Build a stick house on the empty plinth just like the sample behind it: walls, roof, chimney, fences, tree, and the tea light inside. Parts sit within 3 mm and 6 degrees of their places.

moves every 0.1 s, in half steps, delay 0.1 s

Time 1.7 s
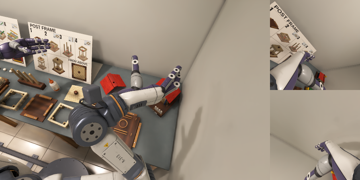C556 R516570315529495596596506471096t515488623i521606624m504606625r487607622l472604602e510643250 L400605373599498489489467406096t515512623i521394624m504394625r487393622l472396602e306668344

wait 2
Ri501500500r500489501l500498501
Ri502500500m501500500r500458494l502476507
Rm502500500r502436467l506446496
Rm502500500r503448447l507438468
Ri501500500r502477454l504461454
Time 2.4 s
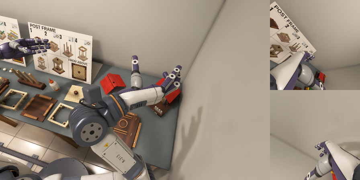C556 R516570315529495596596506471096t515488623i523605624m505606625r488564615l474579609e510643250 L400605373599498489489467406096t515512623i521394624m504394625r487393622l472396602e306668344

Rr501497475l502488462
Rr500500493
Rr500500498
R500496500r500500498l500500498 L500496500
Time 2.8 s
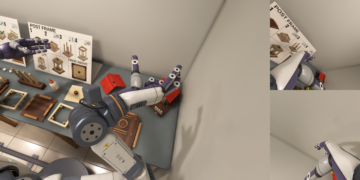C556 R516570315529495596596506471096t515488623i524605624m506606625r490540568l479539562e510643250 L400605373599498489489467406096t515512623i521394624m504394625r487393622l472396602e306668344

R500488500e500488500 L500488500e500488500
R500476500e500476500 L500476500e500476500
R500464500e498464499 L500464500e498464499
R500454500e500454500 L500454500e500454500
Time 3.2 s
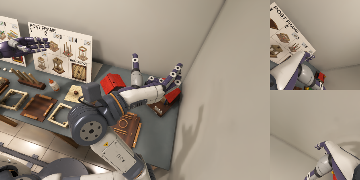C556 R517567315529495596596506471096t515488623i524605624m506606625r490540566l478539560e510638250 L400602373599498489489467406096t515512623i521394624m504394625r487393622l472396602e306663344

R500444500e501444503 L500444500e503446503
R500442500e503442503 L500440500e504444506
R500450500e501450503 L500448500e501450503
R500452500e499452502 L500452500e500452500
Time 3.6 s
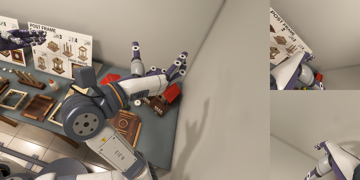C556 R517556315529495596596506471096t515488623i524605624m506606625r490540566l478539560e510628251 L400591373599498489489467406096t515512623i521394624m504394625r487393622l472396602e306653345

R500452500e500452500 L500454500e500452500
R500452500e500452500 L500454500e500454500
R500456500e500456500 L500458500e498458499
R500456500e500456500 L500456500e500456500
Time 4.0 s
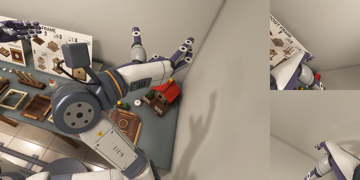C556 R517548315529495596596506471096t515488623i524605624m506606625r490540566l478539560e510621251 L400583373599499489489467406096t515512623i521394624m504394625r487393622l472396602e306646345

R500456500e500456500 L500456500e500456500
R500456500e500456500 L500454500e500454500
R500454500e500454500 L500454500e500454500
R498454499e500454500 L500454500e500456500
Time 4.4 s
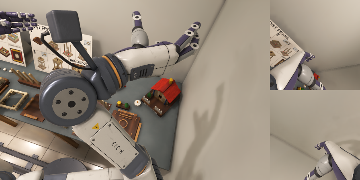C556 R517540315529495596596506471096t515488623i524605624m506606625r490540566l478539560e510613251 L400575373599498489489467406096t515512623i521394624m504394625r487393622l472396602e306638345

R498456499e500456500 L500456500e501456498
R500454500e500454500 L500454500e500454500
R500456500e500456500 L500456500e498456499
R500456500e500456500 L500456500e500456500
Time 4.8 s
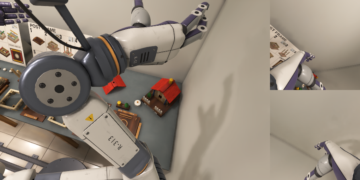C556 R516531315529495596596506471096t515488623i524605624m506606625r490540566l478539560e510604251 L400566373599498489489467406096t515512623i521394624m504394625r487393622l472396602e306629345

R500458500e499458497 L500458500e499458497
R500464500e498464495 L500464500e496462494
R500476500e498476495 L500476500e494474493
hold
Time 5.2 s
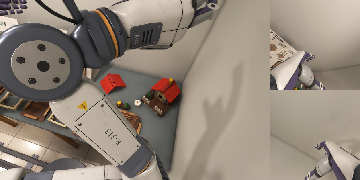C556 R516522315529495596596506471096t515488623i524605624m506606625r490540566l478539560e510595250 L400557373599498489489467406096t515512623i521394624m504394625r487393622l472396602e306619344

hold
hold
hold
hold
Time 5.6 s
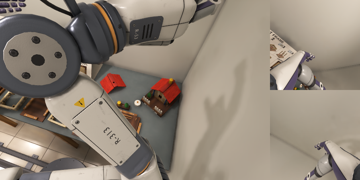C556 R516522315529495596596506471096t515488623i524605624m506606625r490540566l478539560e510594250 L400557373599498489489467406096t515512623i521394624m504394625r487393622l472396602e306619344

hold
B500503495
B500512482
B500524463
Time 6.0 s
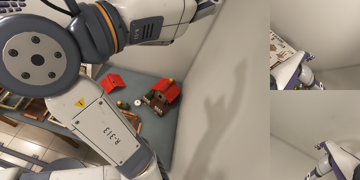C556 R517521315530495595595506471096t515488623i524605624m506606625r490540566l478539560e510594249 L400556373599498488488467406096t515512623i521394624m504394625r487393622l472396602e306619344

B499534448
B498540440
B497540440
B495533449
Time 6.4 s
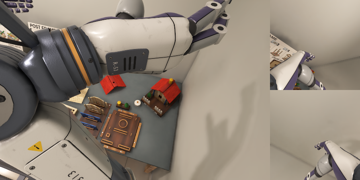C556 R512521295544494590590506456096t515488623i524605624m506606625r490540566l478539560e493594229 L406556371596498473474467409096t515512623i521394624m504394625r487393622l472396602e309619359

B495522464
B498510484
hold
hold
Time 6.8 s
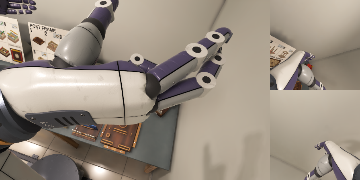C556 R507521283552494585585506448096t515488623i524605624m506606625r490540566l478539560e485594221 L409556368593498464466467412096t515512623i521394624m504394625r487393622l472396602e311619363

hold
hold
hold
hold
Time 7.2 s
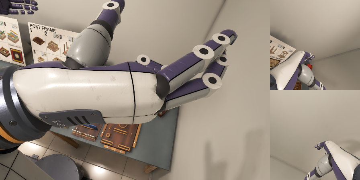C556 R508522283552495585586506449096t515488623i524605624m506606625r490540566l478539560e486594222 L410557368593498465466467412096t515512623i521394624m504394625r487393622l472396602e311619363

hold
hold
hold
hold
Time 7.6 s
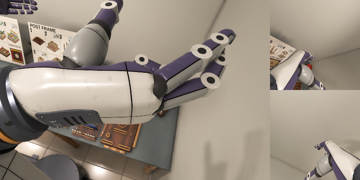C556 R508521283552495585586506448096t515488623i524605624m506606625r490540566l478539560e486594222 L410556368593498465466467412096t515512623i521394624m504394625r487393622l472396602e311619363

R499482502498498499500t500504501i500494501m500495500
R501470507495494497500t500512501i500485501m500488500
R502492519485486495500t500511501i500486501m500488500
R504534529477476492500t500513500i500489500m500488500
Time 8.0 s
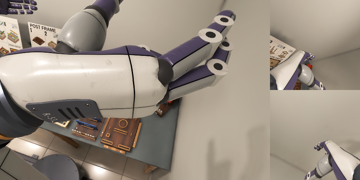C556 R508518285548497588588503452082t515498624i524592626m506596625r490540566l478539560e486591222 L410556369593498465466467412096t515512623i521394624m504394625r487393622l472396602e311619363

R506566536472472489500t500512500i500489500m500488500
R506578534472470489500t500513500i500489500m500488500
R506582536472470489500t500505500i500499500m500498500
R504584535471470491500t501517499i500494500m500493499r500500498l501500498
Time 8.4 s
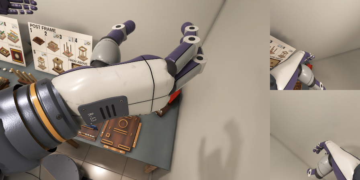C556 R508531291533510594594490468058t515510624i524581626m506584625r490540566l478539560e483601219 L410556368593499464466467412096t515512623i521394624m504394625r487393622l472396602e311619363

R503582537472472489500t500503500i500498500m500498500r500499500l501500500e471556482
R505582537472472489500t501516498i499489499m500490499r500500498l501500498
R505582537472470489500t499496500i500500499m500498500r500500501l500500501
R505582537471470491500i500502500
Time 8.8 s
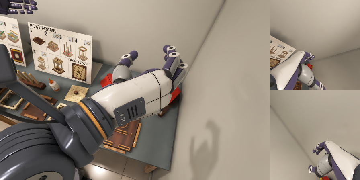C556 R508547298516526595597479490041t516521624i523576625m506578625r490540565l479539559e478613216 L410556368593498464466467412096t515512623i521394624m504394625r487393622l472396602e311619363

R504582539471470491500t499492501
R504582539470472488500
R504582539470470488500
R504582539472470489500
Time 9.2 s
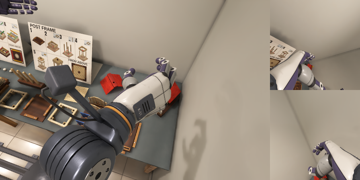C556 R508566306498546589595472517050t515514624i523580626m506579625r490540566l479539560e473618211 L410556368593498465466467412096t515512623i521394624m504394625r487393622l472396602e311619363

R506582540471470491500
R504582539471472491500
R503582541472472489500
R503582541473470487500
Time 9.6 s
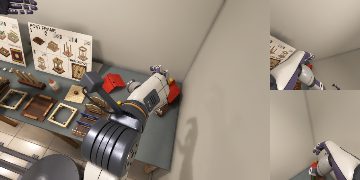C556 R509580313486561578588472537050t515514624i523580626m506579625r490540566l479539560e474617209 L410556368593498465466467412096t515512623i521394624m504394625r487393622l472396602e311619363

R503582541474470484500
R503582541475472482500
R500586542477472478500
R501584540480472477500
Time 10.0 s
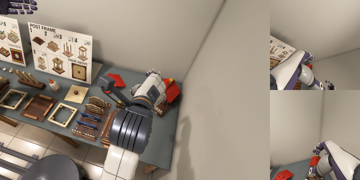C556 R509597320480575563576471559050t515514624i523580626m506579625r490540566l479539560e475615210 L410556368593498465466467412096t515512623i521394624m504394625r487393622l472396602e311619363

R500584542480470477500
R500584542480470477500
R499582541480470476500
R499584541480470476500
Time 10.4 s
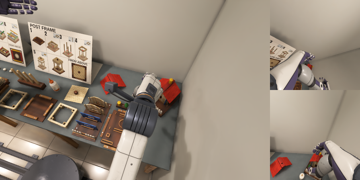C556 R509614328481586548557470576050t515514624i523580626m506579625r490540566l479539560e477615216 L410556368594498465466467412096t515512623i521394624m504394625r487393622l472396602e311619363

R499584541480472476500
R499584541480472477500
R499584541480472477500
R499584541480470477500
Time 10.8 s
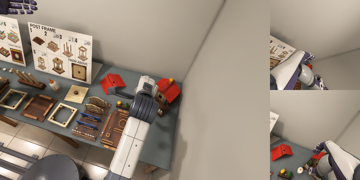C556 R509632336488594531534475591050t515514624i523580626m506579625r490540566l479539560e477618227 L410556368594498465466467412096t515512623i521394624m504394625r487393622l472396602e311619363

R499586541480470476500
R499586541480470476500
R499584541480472476500
R497584540480472476500
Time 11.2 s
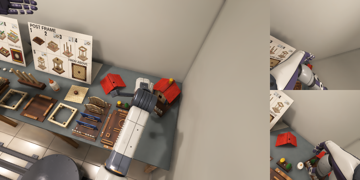C556 R509649343499599517512484598050t515514624i523580626m506579625r490540566l479539560e475620239 L410556368594499465466467412096t515512623i521394624m504394625r487393622l472396602e311619363

R497586540480472476500
R498586539480472477500
R497586534482476481500
R498582528488480483500
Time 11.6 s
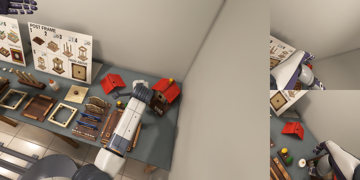C556 R509664350510599506494495600050t515514624i523580626m506579625r490540566l479539560e473621248 L410556368594498465466467412096t515512623i521394624m504394625r487393622l472396602e311619363

R500568515493488490500
R499550506
R500528500499498497500
R498516499
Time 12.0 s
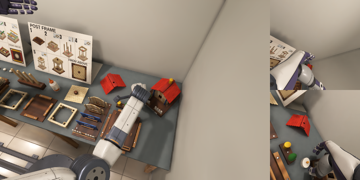C556 R509676352515599502486500599050t515514624i523580626m506579625r490540566l479539560e470622256 L410556368593498465466467412096t515512623i521394624m504394625r487393622l472396602e311619363

R500504500
hold
hold
R503510495
R504524491
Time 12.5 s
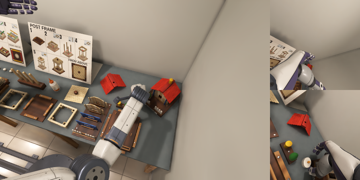C556 R509677352516599502486500599050t515514624i523580626m506579625r490540566l479539560e470623256 L410556368593498465466467412096t515512623i521394624m504394625r487393622l472396602e311619363

R504536491
R502540496t500507500i500495500m500496501
R500536500
R500530500i500495500m500495500
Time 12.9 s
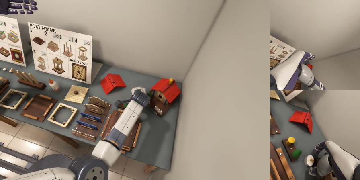C556 R510683351516599502486500599049t515515625i523579626m506579625r490540566l479539560e468624257 L410556368593499465466467412096t515512623i521394624m504394625r487393622l472396602e311619363

R500516500t500505500i500494500m500494500
Rt500504500i500495500m500494500
Rt500504500i500494500m500495500
Rt500499500i500499500m500494500
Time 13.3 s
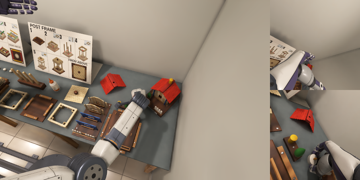C556 R510687351516599502486500599034t515522625i524572626m506571626r490540566l479539560e467625258 L410556368593498465466467412096t515512623i521394624m504394625r487393622l472396602e311619363

Rt500504499i500498499m500498499
Rt501510498i500496499m500497498r500500498l500500498
Rt501515497i499494499m500496498r500500497l501500497
R500490500t501511498i499495499m500496499
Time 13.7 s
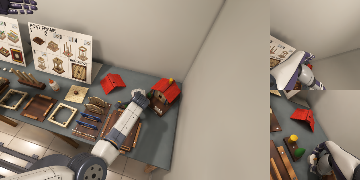C556 R510687351516599502486500599032t515523624i524570625m506570625r490540565l478539559e467625258 L410556368593498465466467412096t515512623i521394624m504394625r487393622l472396602e311619363

R500474500i499494499m500495499r500500497l501501497
R495454491t501510498r500500497
R488442479t501511498l500500498
R476446458r500500497l500500498
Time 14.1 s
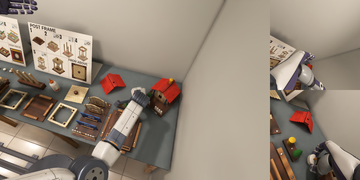C556 R509681350516599502486500599031t515524624i524570625m506570625r490540561l479540555e468625256 L410556369593498465466467412096t515512623i521394624m504394625r487393622l472396602e311619363

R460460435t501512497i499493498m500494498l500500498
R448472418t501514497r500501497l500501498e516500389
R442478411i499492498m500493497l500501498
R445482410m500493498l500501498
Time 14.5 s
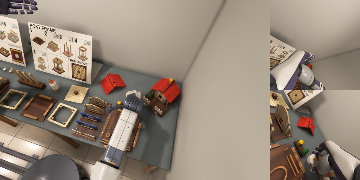C556 R500673335517599502486500599031t515524624i524570625m506569625r490541558l478541553e473624233 L410556368593498464466467412096t515512623i521394624m504394625r487393622l472396602e311619363

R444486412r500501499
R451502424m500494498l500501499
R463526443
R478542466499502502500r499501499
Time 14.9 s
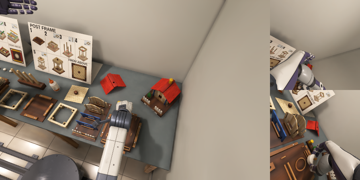C556 R490673321517599502486500599018t516532623i523565624m506565624r490541557l478542551e473622216 L409556368593498464466467412096t515512623i521394624m504394625r487393622l472396602e311619363

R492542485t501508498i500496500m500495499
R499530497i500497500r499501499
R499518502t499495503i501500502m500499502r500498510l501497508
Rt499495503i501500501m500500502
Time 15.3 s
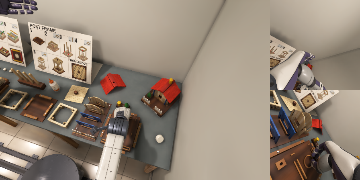C556 R489679319516599502487500599007t516539621i523560624m506561623r490542556l478542551e471623214 L410556368593498465466467412096t515512623i521394624m504394625r487393622l472396602e311619363

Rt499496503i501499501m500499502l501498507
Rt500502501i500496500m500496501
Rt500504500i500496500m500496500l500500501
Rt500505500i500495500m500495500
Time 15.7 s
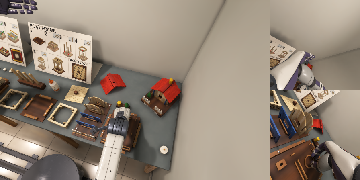C556 R489679319516599502487500599008t515536625i524558625m506558625r490540566l479539559e471623215 L410556368593498465466467412096t515512623i521394624m504394625r487393622l472396602e311619363

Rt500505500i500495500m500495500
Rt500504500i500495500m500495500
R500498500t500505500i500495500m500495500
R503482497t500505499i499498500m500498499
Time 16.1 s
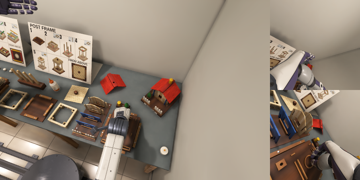C556 R489679319516599502487500599000t516540625i524553625m506553625r490540566l479539560e471623215 L410556368593498465466467412096t515512623i521394624m504394625r487393622l472396602e311619363

R510464493t500507497i499497498m500497498r500500498l500500499
R532456478501504498500t500499499i500503500m500504500r500500499
R559464459500508496500t500484501i502515501m500515501
R582480443501510494500t500474501i501524501m500520501r500500501l501500501
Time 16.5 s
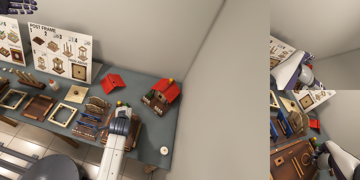C556 R493673316517599502488500599000t515542624i524554625m506554625r490540565l478539559e473620213 L410556369593498465466467412096t515512623i521394624m504394625r487393622l472396602e311619363

R592492439500512491500t500475501i500519500m500522500
R596500436500512491500i499514499m500515499
R596502436500512491500t500493499
R594502436502512492500m500503500
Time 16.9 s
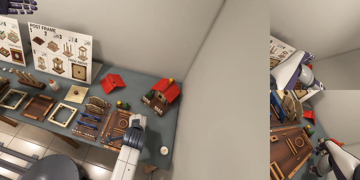C556 R513671303523597500497501600048t515516625i524578625m506578625r490540566l479539560e475611204 L410556368593498464466467412096t515512623i521394624m504394625r487393622l472396602e311619363

R595502434502512492500
R595502434500512491500
R594504436500512491500
R583514444499510493500
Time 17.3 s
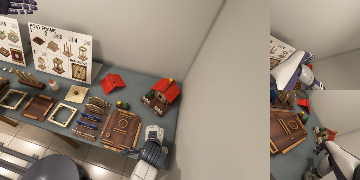C556 R529672292527596499504500600050t515515624i524579625m506579625r490540566l479539560e475607201 L410556368593498465466467412096t515512623i521394624m504394625r487393622l472396602e311619363

R568526454501508494500
R542536471500506496500
R522536486
R505526498
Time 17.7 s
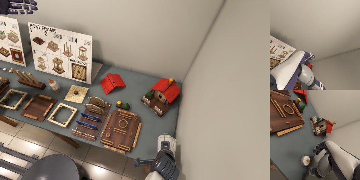C556 R541677284530595498509500600050t515515624i524579625m506579625r490540566l479539560e475609201 L410556368593499465466467412096t515512623i521394624m504394625r487393622l472396602e311619363

R502514501
hold
hold
hold
R499518502
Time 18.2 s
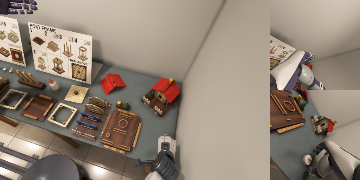C556 R541679284531595497509500600050t515515624i524579625m506579625r490540566l479539560e474611203 L410556368593498465466467412096t515512623i521394624m504394625r487393622l472396602e311619363

R501536503t500506500i500495500m500495500
R501546503
R502538501i500495500m500495500
R500524500t500504500i500495500m500495500
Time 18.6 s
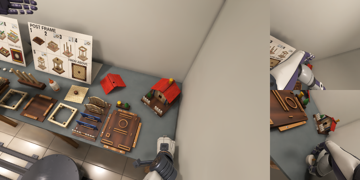C556 R542686284531595497509500600040t515520624i524574625m506574625r490540566l479539560e473616206 L410556368593499465466467412096t515512623i521394624m504394625r487393622l472396602e311619363

Ri500495500m500495500
Rt500503500i500495500m500495500
R501500498t500503500i500495500m500495500
Rt500499500i500499500m500499500
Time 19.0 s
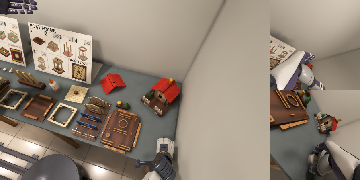C556 R541688284531595498509500600034t515521624i524570625m506570625r490540566l479539560e473616206 L410556368593498465466467412096t515512623i521394624m504394625r487393622l472396602e311619363

Rt500505499i499498499m500498499r500500499l500500499
Rt501511498i499496499m500496498r500500497l500500497
R499490502t501515497i499494499m500494498
R496470505i499494499r500500497
R481454513500498500500t501514497i499492498m500493498r500500497l501501497
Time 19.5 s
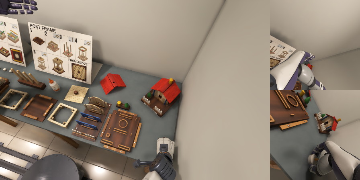C556 R541687284531595497509500600031t515523624i524569625m506569625r490540563l479539557e473616206 L410556368593498465466467412096t515512623i521394624m504394625r487393622l472396602e311619363

R456452528500496500500
R431462545500494500500r500500497
R414474557500492500500r500501497l500500498
R405484562501490503500
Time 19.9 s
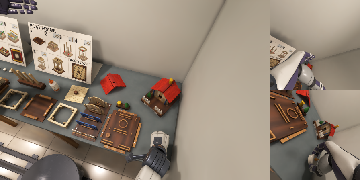C556 R532678290531595498506500600031t515523624i524568625m506569625r490540560l479540555e474611202 L410556368593498465466467412096t515512623i521394624m504394625r487393622l472396602e311619363

R402488565501490503500r500501497l500500498
R402488565500490500500
R403486565500490500500
R404486564500490500500r500501499l500501499
